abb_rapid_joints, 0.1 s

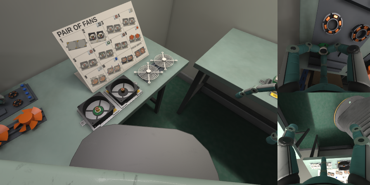R joints 110 80 -91 137 -117 125 91, 297 -355 195, 0 0 -100, -24 97 0, 142, tips 0 -82 147, 71 41 147, -71 41 147. L joints 64 83 -79 64 -113 90 -130, 352 697 13, 0 0 -100, 11 -99 0, 22, tips 0 18 133, 17 -10 133, -16 -9 133. Torso joints 319. Base. Camera 96 7 543, 57 5 -82, 8 -100 0
T_ROB_R: MoveAbsJ [110.3,80.2,-90.9,137.0,-117.5,124.8,90.9], vmax, fine, tool0;
T_ROB_R: g_MoveTo 142.1;
T_ROB_R: Set_thumb [0.0,-81.8,146.7];
T_ROB_R: Set_index [70.7,40.8,146.7];
T_ROB_R: Set_middle [-70.7,40.8,146.7];
T_ROB_L: MoveAbsJ [64.0,83.5,-78.5,64.2,-112.9,90.3,-130.2], vmax, fine, tool0;
T_ROB_L: g_MoveTo 21.9;
T_ROB_L: Set_thumb [0.0,18.2,132.8];
T_ROB_L: Set_index [17.5,-10.3,132.6];
T_ROB_L: Set_middle [-15.9,-9.0,132.8];
Set_torso [318.5];
Set_base [0.0,0.0,0.0];

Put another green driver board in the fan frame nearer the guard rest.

T_ROB_L: MoveAbsJ [64.0,83.5,-78.5,64.2,-112.8,90.2,-130.2], vmax, fine, tool0;
T_ROB_L: g_MoveTo 19.9;
T_ROB_L: Set_thumb [0.0,18.2,131.8];
T_ROB_L: Set_index [14.5,-8.3,130.6];
T_ROB_L: Set_middle [-13.9,-8.0,130.8];
Set_base [0.1,0.0,0.0];
